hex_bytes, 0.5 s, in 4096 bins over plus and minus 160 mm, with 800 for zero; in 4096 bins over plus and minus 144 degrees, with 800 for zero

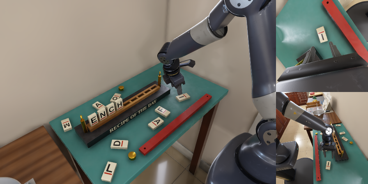R 167 546 703, 27 94 22, 37 11 -92, 50. Camera 626, -2 62 78, 100 3 0

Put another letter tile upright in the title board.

83F81D93B7C783B7D18C5
